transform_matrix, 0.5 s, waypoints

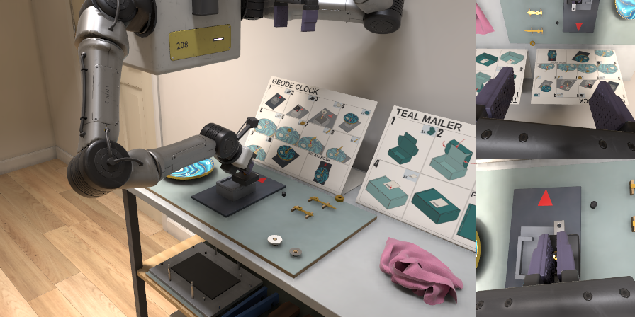R 211 45 120, -12 71 -69, 99 16 0, 8. L 275 145 503, 1 -5 -100, -98 18 -2, 94. Base. Camera 1006 -779 670, -64 64 -42, 70 71 1
right matrix: -0.110 0.987 -0.116 0.211 0.684 0.160 0.712 0.045 0.721 -0.001 -0.693 0.120; gripper: 0.008
left matrix: -0.183 -0.983 0.014 0.275 -0.982 0.182 -0.052 0.145 0.049 -0.023 -0.999 0.503; gripper: 0.094
base: 0.000 0.000 0.000

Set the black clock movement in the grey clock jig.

right matrix: -0.081 0.993 -0.085 0.174 0.688 0.117 0.716 0.039 0.721 -0.001 -0.693 0.109; gripper: 0.000
left matrix: -0.183 -0.983 0.014 0.275 -0.982 0.182 -0.052 0.145 0.048 -0.023 -0.999 0.503
